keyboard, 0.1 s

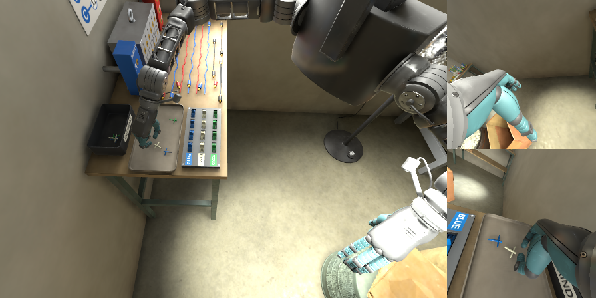R -220 677 412, 2 100 -2, -46 -1 -89, 6, tips 18 32 106, 18 62 108, 6 43 74, -10 40 66. L 340 513 66, 0 100 0, 79 0 62, 96, tips 15 12 123, 21 -106 124, 4 -106 125, -13 -107 122. Camera 700, 5 87 50, 100 -5 0

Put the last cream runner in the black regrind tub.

R> d6 f3 s2
